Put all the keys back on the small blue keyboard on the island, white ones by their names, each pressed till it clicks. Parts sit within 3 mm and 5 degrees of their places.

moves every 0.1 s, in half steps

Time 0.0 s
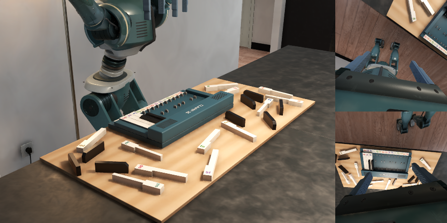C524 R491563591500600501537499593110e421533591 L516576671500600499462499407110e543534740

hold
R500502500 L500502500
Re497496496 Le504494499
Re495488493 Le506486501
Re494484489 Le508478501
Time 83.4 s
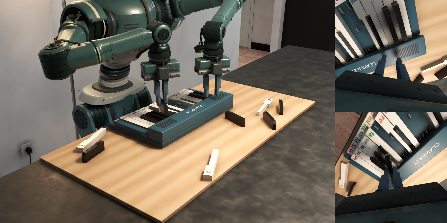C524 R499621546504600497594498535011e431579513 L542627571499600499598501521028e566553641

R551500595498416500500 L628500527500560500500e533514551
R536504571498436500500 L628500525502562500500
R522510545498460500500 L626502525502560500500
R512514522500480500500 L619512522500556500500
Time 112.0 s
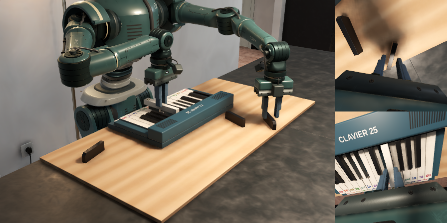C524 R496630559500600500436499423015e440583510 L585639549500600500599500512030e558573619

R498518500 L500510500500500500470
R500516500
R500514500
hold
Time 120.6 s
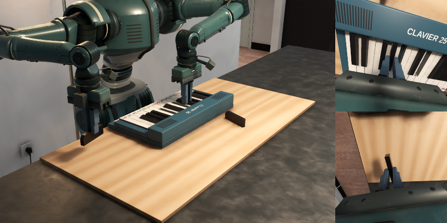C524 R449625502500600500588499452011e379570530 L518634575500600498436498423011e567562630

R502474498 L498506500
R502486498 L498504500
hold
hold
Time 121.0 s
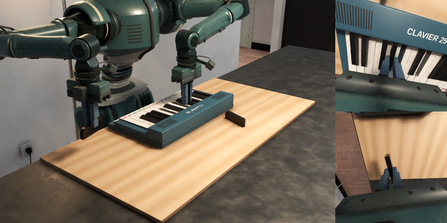C524 R450621502500600500588500452011e379571529 L518634575500600498436499423011e567562630

hold
R505500505500504500500 L498502500502500502510
R512498512500510500500 L498502500502500502503
R529498528500526500500 L500500500
R546500547502542502500 L502498502500500502500
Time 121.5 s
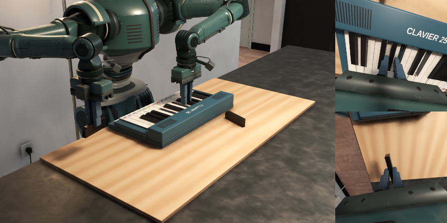C524 R452621505500600500583500444011e381571528 L517635575500600499436499423014e567563630

R566500568502560502500 L500488500
R581500582502574502500 L500478500
R588500589500582502500 L506468497500502500500
R591502592500586502500e596518445 L513464492500504500500
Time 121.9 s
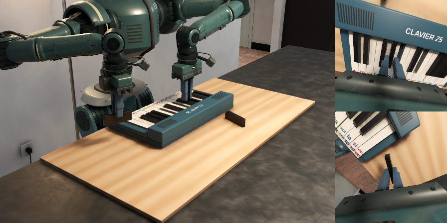C524 R468621521499600501546501411011e394575519 L518630575499600499435498424014e567561631

R590500590500584502500 L539474479500508500500
R588500591500584502500 L567486464502516500516
R589500592502586502500 L593496450502522500500e505506505
R588500591500586502500 L608500441500526500500
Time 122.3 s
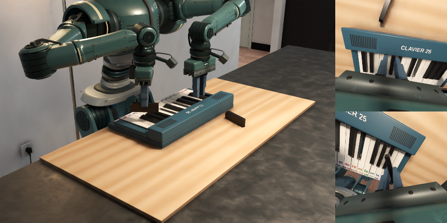C524 R486621540498600502487501401011e419578510 L531626568499600500428499431024e568560633

R583500583500578502500 L614506440500528498500
R573502573500568502500 L608512443502526498500
R551508552500552500500e578502507 L587520453500522498500
R532512533500534500500e550502508 L563528465500516498500
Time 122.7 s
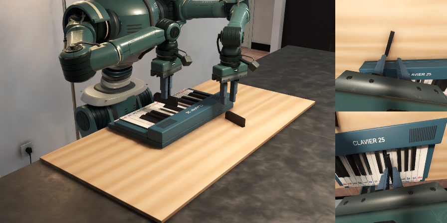C524 R501621556497600502442500419011e443580510 L553629556499600500417499445030e567565630

R515514518500516500500e521502503 L533528480
R505512507500506500500e506506501 L511524492500504498500
Re500502500 L502512498
R500502500
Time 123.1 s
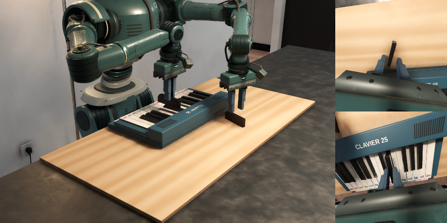C524 R503624558498600502436500423011e446580510 L557633554500600500414500449030e566568628

L500500500
hold
R500502498 L500502500
R501508496 L498510502500498500500
R505514495 L497520507
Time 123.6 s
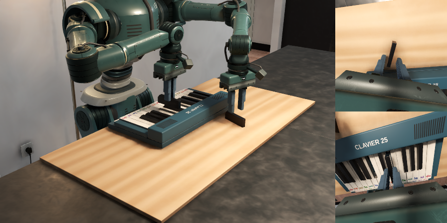C524 R503624558498600502436500423011e446581510 L557634554500600500415500448030e566569628

R504520497 L497524505500498500500
R502520500 L498524502
R500518500 L498518500
R498516500 L500510500500500500470
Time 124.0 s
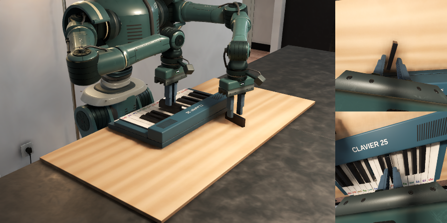C524 R504628557498600502436500423011e446583511 L557639554500600500415500447030e566571628

R498516500498500498500
R500514500495500495500
R500508500
hold
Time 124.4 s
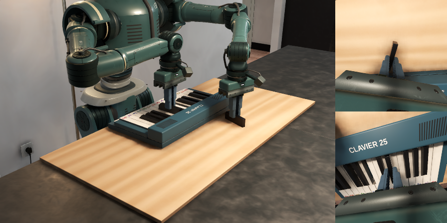C524 R504631557500600500436500423011e445584511 L557639554500600500415500447011e566571628

hold
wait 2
R500508500498500498500 L500494500
R500514500495500495500 L500488500
R500516500 L500476500
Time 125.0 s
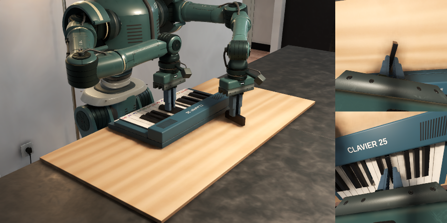C524 R504633557502600498436500423011e444585511 L557637555500600500415500447011e566570628

R500518498 L500464500
R500520498 L500454500
R500520498 L500450500
L502450498
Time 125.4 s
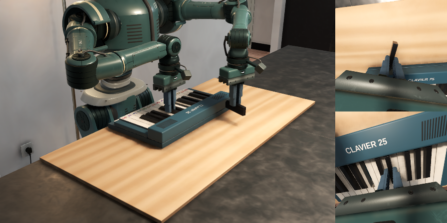C524 R504634557502600499436500423011e444585511 L556627555500600500415500447011e566566629

L502456498
R498510498 L502466498
R498506498 L500478498
R498504498 L500488500
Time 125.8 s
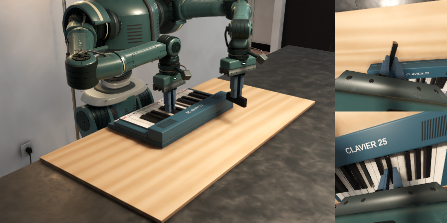C524 R504634557502600499436500423011e444585511 L557621555500600500415500447011e566563629

hold
hold
hold
R500502498498500500510
R500500498498500500503
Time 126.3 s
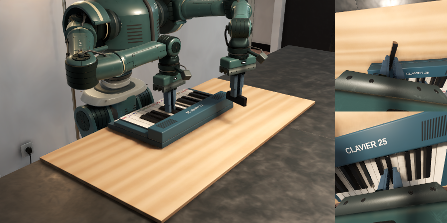C524 R504634557502600499436500423011e444585511 L557621555500600500415500447011e566562629

hold
R500496500
R500488500
R500476500
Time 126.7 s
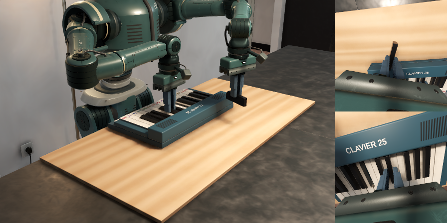C524 R504633557502600498436500423014e444585511 L557621555500600500415500447011e566562629

R500460500
R500446498
R497440492 L492500503500498500500
R487440484502500500540 L477500508500494500500
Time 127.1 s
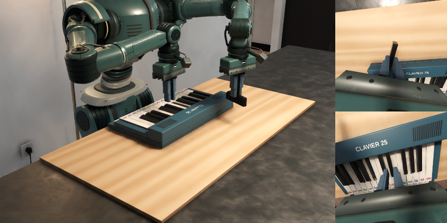C524 R503623557502600498436500423014e445580510 L556621555500600500415500447011e566562629

R464450457502500502540 L448498519498488500500
R442462433502500502540 L418498530498484498500e504478511
R423478414500500502535 L393498538498478498500
R415492405500500502500 L382500544498476498500
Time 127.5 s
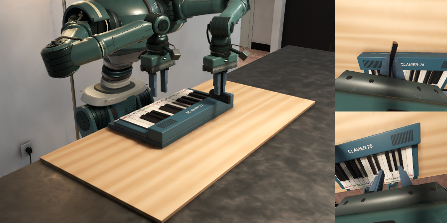C524 R493614544501600499436500423043e427576509 L541621560501600499422500438011e567558631

R419500406 L382500544498476498500
R429500417 L388500543498476498500
R450500442500500502500 L408506534498480500500
R472500468 L435512525498486500500
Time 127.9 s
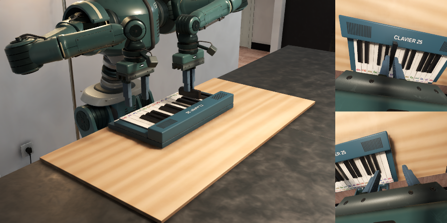C524 R478614527501600500436500423060e405575514 L517621569503600497433500426011e564555628

R492502487 L468514514500492500500
L489514504
hold
R500500502
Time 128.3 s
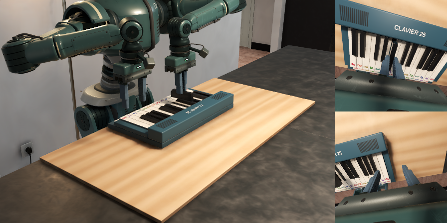C524 R477615525500600500436500423060e404575514 L513624571503600497436500423011e562556626

hold
hold
L504508499498500500500
L506516497496500501500
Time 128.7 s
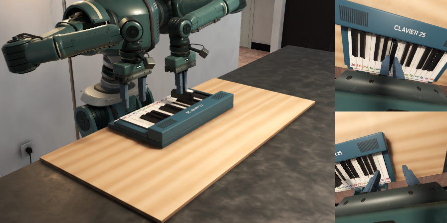C524 R477615525500600500436500423060e404575514 L513624571503600497436499423011e563556626

L504522497
L500522500
L500518500e497502496
L500516500
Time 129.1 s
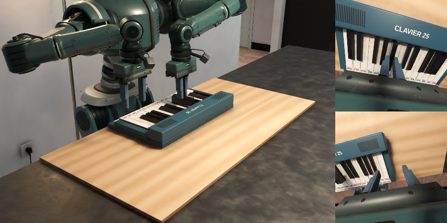C524 R477615525500600500436500423060e404575514 L514629571503600496436498423011e563558626

L500514500502500502500
L500516500505500505500
hold
hold
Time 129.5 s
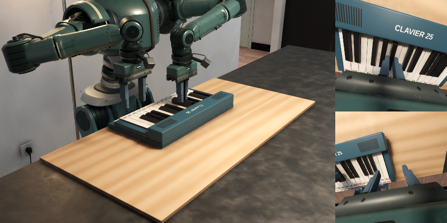C524 R477615525500600500436500423060e404575514 L514631570500600498436499423011e563560626

hold
L500506500502500502500
L500514500503500504500
L500518500503500504500
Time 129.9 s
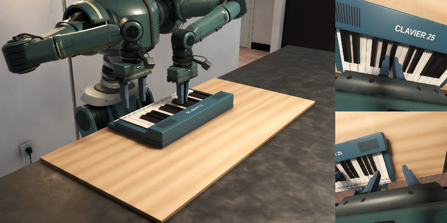C524 R477615525500600500436500423060e404575514 L514633570499600499436498423011e563561626

L500518500
L500520502
L500518502
L500516502
hold
L500512500
L500506500
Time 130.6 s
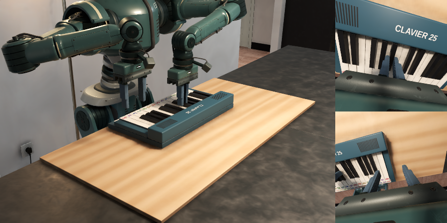C524 R477615526500600500436500423060e404575514 L514634570499600499436498423011e563562626

hold
hold
L500504500500500502510
L500502500500500500503
hold
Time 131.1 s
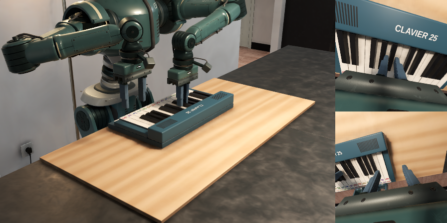C524 R477615525500600500436500423060e404575514 L514634570498600499436498423016e563562626

L500498500
L500488500
L500478500
L500462500
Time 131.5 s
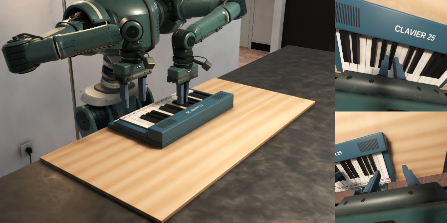C524 R477614525500600500436500423060e404575514 L514632570499600499436498423014e563561626

L500450502
L505442507
L515444518502500500540
L538448544502500500540
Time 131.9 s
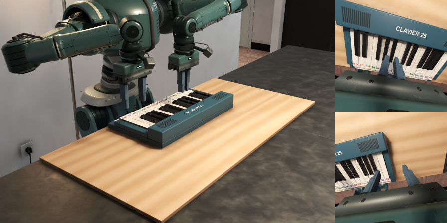C524 R477615525500600500436500423060e404575514 L515621572499600499436499423015e564555629

L558458567500500500540
L553474564500500498536
L536488543e520486547
L516496520
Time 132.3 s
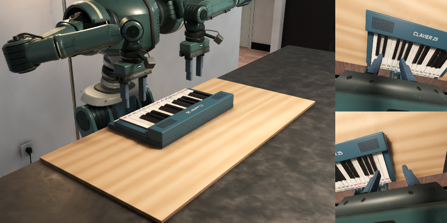C524 R477614526500600500436500423060e404575514 L525615584500600499436499423051e572552643

hold
hold
hold
hold
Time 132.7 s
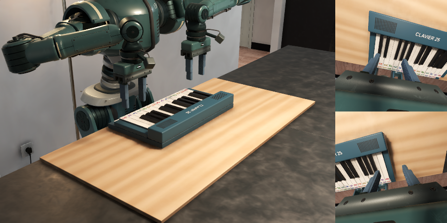C524 R477614526500600500436500423060e404575514 L526614585500600499436499423060e572551644

hold
hold
hold
hold
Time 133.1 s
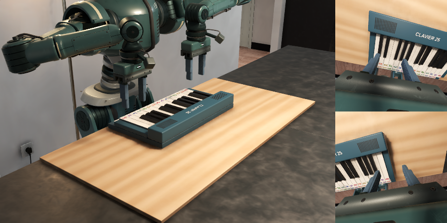C524 R477614525500600500436500423060e404575514 L526615585500600499436500423060e572551644

done
